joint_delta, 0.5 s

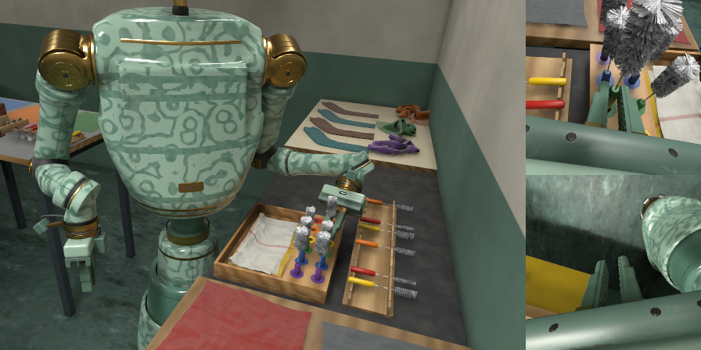R joints -19 20 -13 134 147 123 75, 247 -237 46, 13 -1 -99, -99 9 -13, 15. L joints -20 -6 50 122 111 -121 -39, 253 322 104, 57 -58 -58, -72 -70 0, 13. Torso joints 405. Base. Camera 987 -77 646, -86 26 -43, 27 96 5

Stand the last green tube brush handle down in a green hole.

R500501500501500501500500 L500499500487493507483496 B500500500
